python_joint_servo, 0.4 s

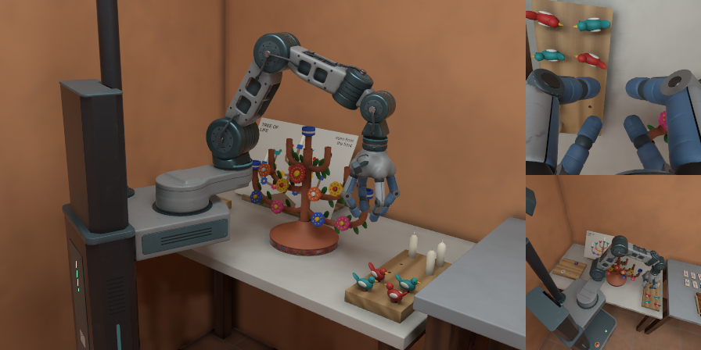R joints -9 69 21 98 -1 61 -129, 424 -315 207, 0 1 -100, 34 94 1, 44, tips 0 -32 157, 31 0 158, 0 31 157, -32 0 157. Torso joints 575. Base. Camera -502 -1307 712, 50 81 -30, 85 -52 2
arm.servo_j([-0.157, 1.202, 0.374, 1.708, -0.009, 1.067, -2.255])
arm.gripper.move(0.044)
arm.move_thumb(0.000, -0.032, 0.157)
arm.move_index(0.031, 0.000, 0.158)
arm.move_middle(0.000, 0.031, 0.157)
arm.move_ring(-0.032, 0.000, 0.157)
torso.move(0.575)
base.move(0.000, 0.000, 0.000)

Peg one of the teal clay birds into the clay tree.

arm.servo_j([-0.077, 1.257, 0.536, 1.723, -0.001, 0.879, -2.465])
arm.gripper.move(0.045)
arm.move_thumb(0.000, -0.032, 0.158)
arm.move_index(0.033, 0.000, 0.158)
arm.move_middle(0.000, 0.032, 0.158)
arm.move_ring(-0.031, 0.000, 0.157)
